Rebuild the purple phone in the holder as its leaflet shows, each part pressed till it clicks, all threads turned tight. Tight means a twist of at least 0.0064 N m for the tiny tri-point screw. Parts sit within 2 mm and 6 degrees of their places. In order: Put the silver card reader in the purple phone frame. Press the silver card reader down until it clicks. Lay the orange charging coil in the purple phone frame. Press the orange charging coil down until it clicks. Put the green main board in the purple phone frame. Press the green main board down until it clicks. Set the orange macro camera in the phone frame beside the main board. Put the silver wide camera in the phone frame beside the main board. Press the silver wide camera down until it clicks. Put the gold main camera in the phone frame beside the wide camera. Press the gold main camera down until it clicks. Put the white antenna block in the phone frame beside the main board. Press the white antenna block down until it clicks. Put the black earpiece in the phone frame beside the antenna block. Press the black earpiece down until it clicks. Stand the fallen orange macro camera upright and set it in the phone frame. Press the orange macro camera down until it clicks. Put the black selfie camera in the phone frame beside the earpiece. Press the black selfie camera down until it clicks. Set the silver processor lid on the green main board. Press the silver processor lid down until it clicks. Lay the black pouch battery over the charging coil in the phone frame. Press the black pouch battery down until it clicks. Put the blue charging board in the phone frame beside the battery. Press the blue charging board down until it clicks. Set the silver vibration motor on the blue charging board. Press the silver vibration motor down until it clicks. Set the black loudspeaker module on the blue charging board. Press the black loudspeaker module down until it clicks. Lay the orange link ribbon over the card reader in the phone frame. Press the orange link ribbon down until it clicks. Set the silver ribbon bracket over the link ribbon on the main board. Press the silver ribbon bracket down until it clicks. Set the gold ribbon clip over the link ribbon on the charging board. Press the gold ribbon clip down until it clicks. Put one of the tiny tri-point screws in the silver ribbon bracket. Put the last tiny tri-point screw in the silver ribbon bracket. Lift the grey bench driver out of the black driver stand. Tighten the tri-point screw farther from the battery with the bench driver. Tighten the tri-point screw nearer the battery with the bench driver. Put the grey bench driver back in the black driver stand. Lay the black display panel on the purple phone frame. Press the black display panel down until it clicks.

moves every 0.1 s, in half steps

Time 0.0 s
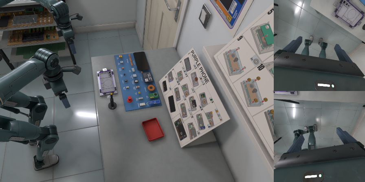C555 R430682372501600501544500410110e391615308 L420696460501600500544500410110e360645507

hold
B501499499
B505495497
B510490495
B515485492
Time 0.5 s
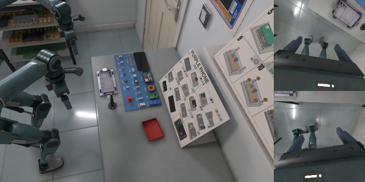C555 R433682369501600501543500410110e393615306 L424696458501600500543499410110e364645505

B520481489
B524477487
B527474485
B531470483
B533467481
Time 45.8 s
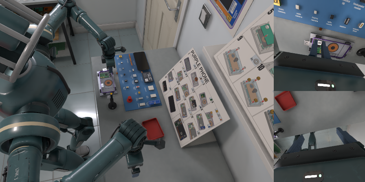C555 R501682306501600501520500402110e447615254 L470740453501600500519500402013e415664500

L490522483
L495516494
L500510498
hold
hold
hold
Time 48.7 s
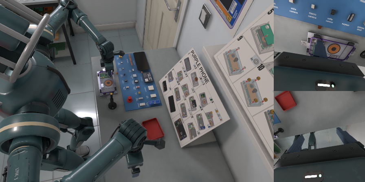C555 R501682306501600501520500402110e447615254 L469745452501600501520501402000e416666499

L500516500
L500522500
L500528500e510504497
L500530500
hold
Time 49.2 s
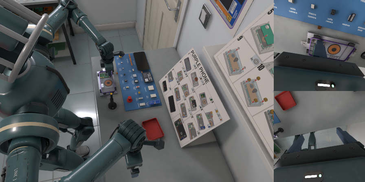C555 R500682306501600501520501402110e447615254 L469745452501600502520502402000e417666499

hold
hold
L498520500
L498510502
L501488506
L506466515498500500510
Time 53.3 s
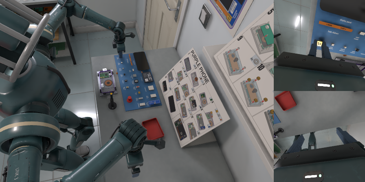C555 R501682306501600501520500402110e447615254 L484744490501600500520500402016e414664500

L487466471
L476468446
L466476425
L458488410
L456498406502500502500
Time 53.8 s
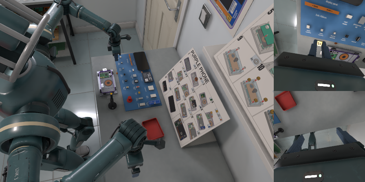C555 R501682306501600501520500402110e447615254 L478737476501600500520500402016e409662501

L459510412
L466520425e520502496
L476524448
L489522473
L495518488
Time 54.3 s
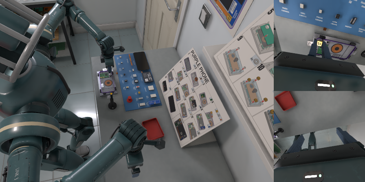C555 R501682306501600501520500402110e447615254 L469742457501600501520501402016e413663500

L500510496
hold
L500500502
hold
hold
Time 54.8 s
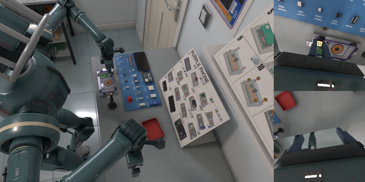C555 R501682306501600501520500402110e447615254 L469743456501600501520501402016e413664500

L500500500
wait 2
L500506500
L498510502
L498510502498500500500
L500508502
L500504500
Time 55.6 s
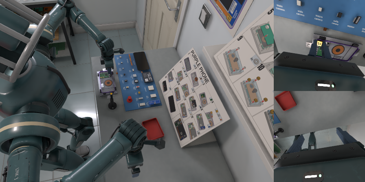C555 R501682306501600501520500402110e447615254 L469745457500600500520500402016e413665500

L500500500500500500505
hold
L500500500
hold
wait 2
L500496500
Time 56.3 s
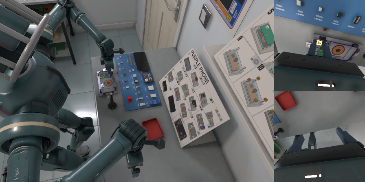C555 R501682306501600501520500402110e447615254 L469745456500600500520500402021e413665500

L500492500
L500492498
hold
L498500498
L498500498500500500479
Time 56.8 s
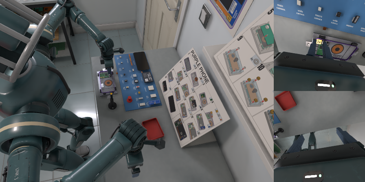C555 R501682306501600501520500402110e447615254 L468744456501600500520500402021e412664500

hold
hold
hold
hold
hold
hold
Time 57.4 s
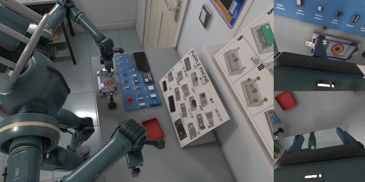C555 R501682306501600501520500402110e447615254 L468744456501600500520500402000e412664500

L500504500
L500508500
L500512500
L500514500
L500522500
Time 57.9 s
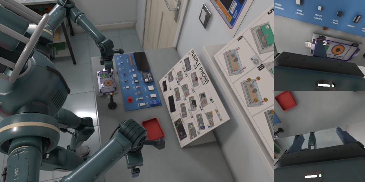C555 R500682306501600501520500402110e447615254 L468745456501600500520500402000e413665500

L500528500
L500530502
hold
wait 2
L500518502
L502504500
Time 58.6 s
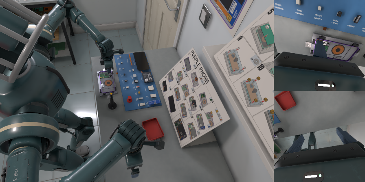C555 R500682306501600501520501402110e447615254 L468745456501600500520500402000e413665500

L509480493
L522458480500500500510
L542456459500500500508
L562470441500500498509
L575486430
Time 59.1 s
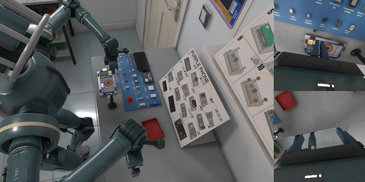C555 R500682306501600501520500402110e447615254 L477737448501600500520500402006e423664497

L579496425500500500510e602500453
L575502428500500500500
L567502435
L547508453
L526514475
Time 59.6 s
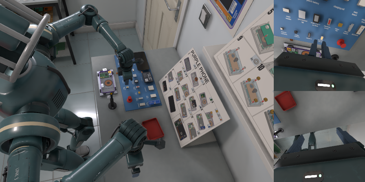C555 R501682306501600501520500402110e447615254 L495737429500600500520500402016e446666484

L511514491
L502510498
hold
L500502500
hold
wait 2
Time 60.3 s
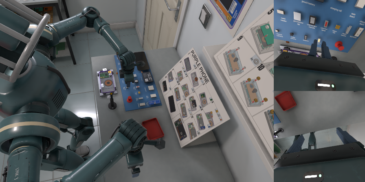C555 R501682306501600501520500402110e447615254 L497740428501600500520500402016e447667483

L498510500
L498518500
L498522502
L498524502
L498522500
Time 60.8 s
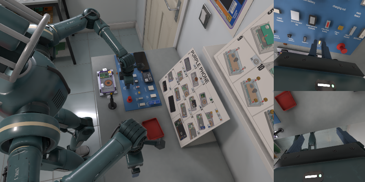C555 R501682306501600501520500402110e447615254 L496745428501600500520500402016e447669482

L500516498
hold
hold
L500500500500500500492
hold
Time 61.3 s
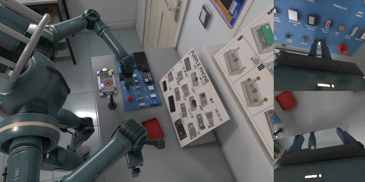C555 R501682306501600501520500402110e447615254 L496746428501600500520500402011e447670482

hold
hold
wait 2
L500492500
L498484502
L489472509
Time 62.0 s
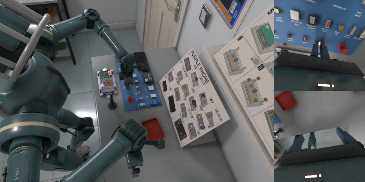C555 R501682306501600501520500402110e447615254 L496744429501600500520500402008e447669482

L476464517
L451466531
L430476544
L417486553
L409496556
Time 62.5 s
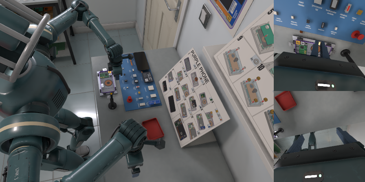C555 R501682306501600501520500402110e447615254 L479737440501600500520500402008e432665493

L409502556
L411506556500500502500
L419512551
L430520544
L453524529
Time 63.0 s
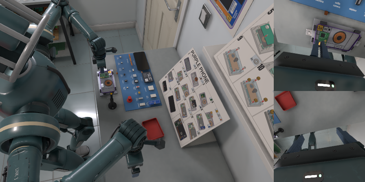C555 R500682306501600501520500402110e447615254 L457740453501600500520500402008e405663502

L477522514
L492518505
L498510502
hold
hold
L500500500
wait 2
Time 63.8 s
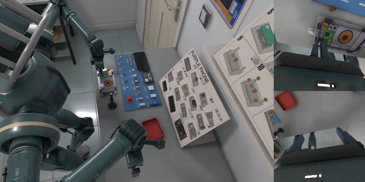C555 R501682306501600501520500402110e447615254 L455744455501600500520500402008e402664502

L500504500
L500508502
L500508502
L500506500
hold
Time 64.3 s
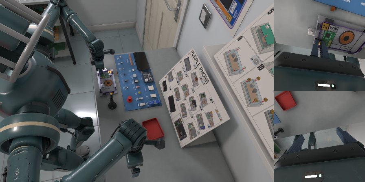C555 R501682306501600501520500402110e447615254 L455745455501600500520500402008e402664502

L500500500500500500505
hold
hold
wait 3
L500496500
L500492500
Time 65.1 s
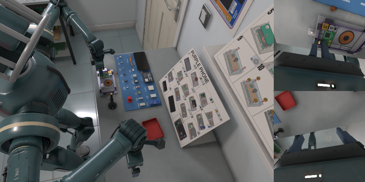C555 R501682306501600501520500402110e447615254 L455745455501600500520500402013e402664502

L502492496
L505496491
L505500493
hold
hold
L500500500500500500487
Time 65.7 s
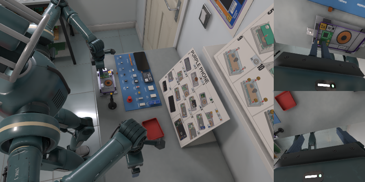C555 R501682306501600501520500402110e447615254 L456744454501600500520500402013e403664502

hold
hold
hold
hold
L500506500
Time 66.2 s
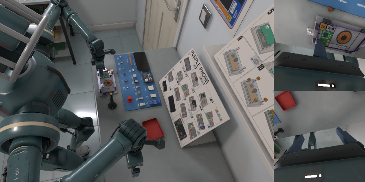C555 R501682306501600501520500402110e447615254 L456744454501600500520500402000e403664502

L500510500
L500514500
L500516500
L500522500
L498528500
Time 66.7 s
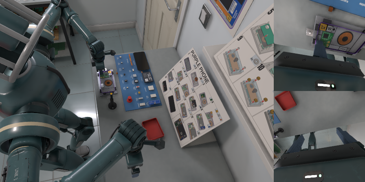C555 R500682306501600501520500402110e447615254 L456746454501600501520500402000e404665502

L498530500
Le512500499
hold
hold
L498520500
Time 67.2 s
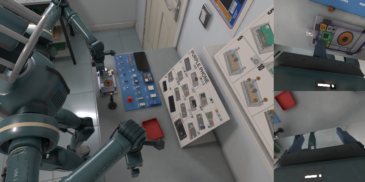C555 R500682306501600501520501402110e447615254 L456746454501600501520501402000e405664502

L500508500
L504486500498494502500
L512466497498486500510
L527456489500470498507
L541462484500452500510
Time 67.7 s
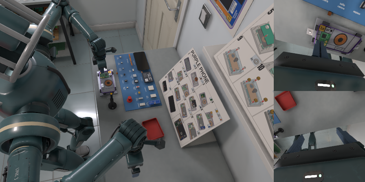C555 R500682306501600501520500402110e447615254 L459740453501600500532500405004e406663501

L552476480500440500500
L558490480500434500505
L558498478500432500500
L558500478500430498505
L558500478500430498500
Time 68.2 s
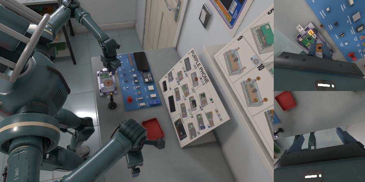C555 R501682306501600501520500402110e447615254 L474737447500600500581500441020e422665498

L556500480500430500504e554504478
L558502480500430500500e554502476
L556502480500432498500
L552502480500438498500
L544504483500448498500
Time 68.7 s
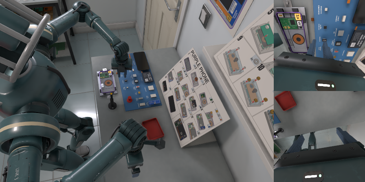C555 R501682306501600501520500402110e447615254 L490737441500600500600500502024e436666491

L531510489500464498500
L515514494500480500500
L506512497
L502508500
hold
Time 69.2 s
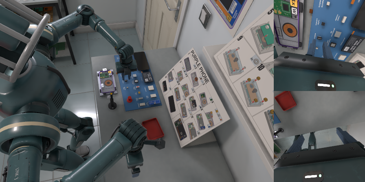C555 R501682306501600501520500402110e447615254 L494739439501600500598500520024e439668488

hold
hold
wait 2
L498508502
L498518502502500500500
L498524502
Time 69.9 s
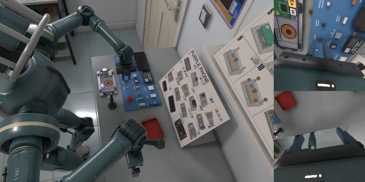C555 R501682306501600501520500402110e447615254 L494742440501600501598499519024e439669488

L498524500
L500520500500500498500
L502514500
L500508500
hold
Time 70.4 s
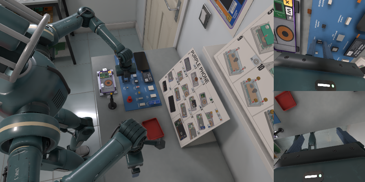C555 R501682306501600501520500402110e447615254 L494746440502600501598498519024e439671488

hold
L500500500500500500491
hold
hold
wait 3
L500492500
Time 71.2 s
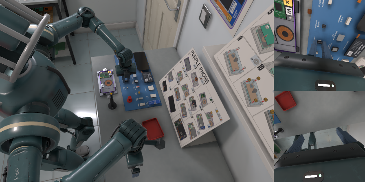C555 R501682306501600501520500402110e447615254 L494746440501600501598498519017e439671488

L498482500
L486470505
L471464511
L448466524
L425476534500500502500
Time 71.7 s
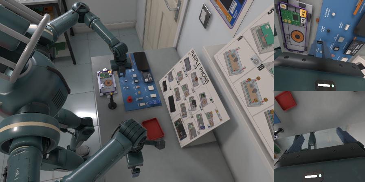C555 R501682306501600501520500402110e447615254 L485738443502600501598498519017e433667492

L410488542
L404500542498500502500
L411512537
L427520532
L452524521
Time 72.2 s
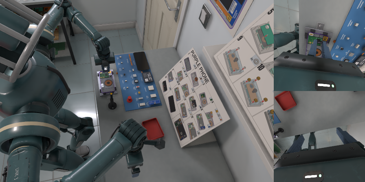C555 R500682306501600501520500402110e447615254 L463740454501600500598499519017e409665501

L473526513
L490518505
L498510500
L500506500
hold
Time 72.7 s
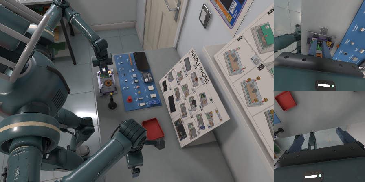C555 R501682306501600501520500402110e447615254 L460744455500600500598500519017e406666501

hold
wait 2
L500504500502500498500
L500510502
L498512500
L500508500
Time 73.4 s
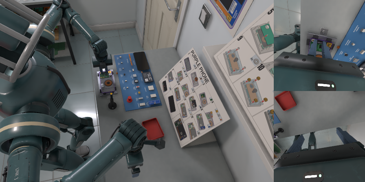C555 R501682306501600501520500402110e447615254 L460746455501600501598498519017e406666501

L500504500
L500502500500500500505
Le502492502
L498502500500500500500
hold
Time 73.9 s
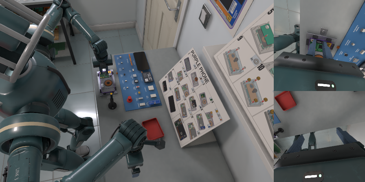C555 R501682306501600501520500402110e447615254 L461746455502600501598498519022e406665501

hold
L498496500
L498492500
L502492498
L502498498500500500478
L502502498
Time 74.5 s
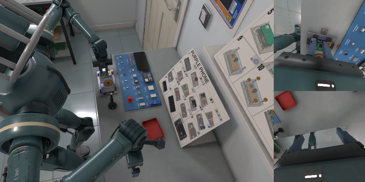C555 R501682306501600501520500402110e447615254 L460745455502600501598498519018e406665501

L500506500
L500510500
L500514500
L500522500
L500528500
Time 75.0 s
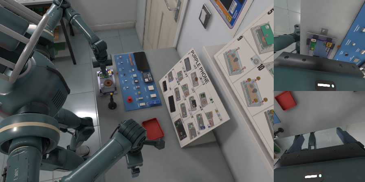C555 R500682306501600501520501402110e447615254 L460746455502600501598498519000e407666501

L500530500
hold
hold
hold
L500518500
L500506500496502500500
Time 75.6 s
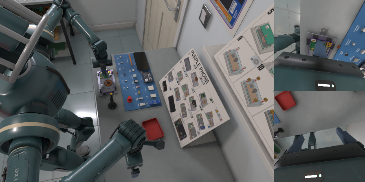C555 R500682306501600501520501402110e447615254 L460746455502600502598498519000e407666501

L504484500494508501500
L508462501492516499510
L516456502484534500507
L524468501474550503505
L530482503468558505500
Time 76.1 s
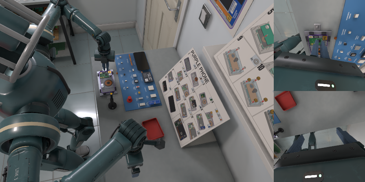C555 R501682306501600501520500402110e447615254 L465738455498599486599500489008e404663502

L530494503469564507500
L528498503469566511500
L528500503471566513506
L528502503474566517500e580508479
L528502503476566521500
